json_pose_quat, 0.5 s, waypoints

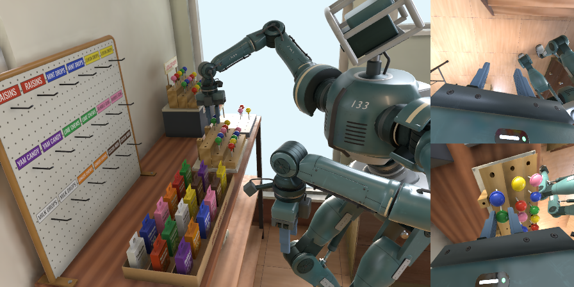R 342 -505 140, -2 8 -100, -82 57 6, 25. L 436 217 124, 0 0 -100, -72 -69 0, 53. Base. Camera 775 756 686, -29 -85 -44, -93 36 -9
{"right": {"position": [0.342, -0.505, 0.140], "rotation": [0.011, -0.463, 0.886, 0.038], "gripper": 0.025}, "left": {"position": [0.436, 0.217, 0.124], "rotation": [0.000, 0.919, -0.393, -0.002], "gripper": 0.053}, "base": [0.000, 0.000, 0.000]}

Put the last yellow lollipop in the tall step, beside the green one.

{"right": {"position": [0.342, -0.505, 0.139], "rotation": [0.006, -0.462, 0.886, 0.039], "gripper": 0.040}, "left": {"rotation": [0.000, 0.919, -0.393, 0.001]}}
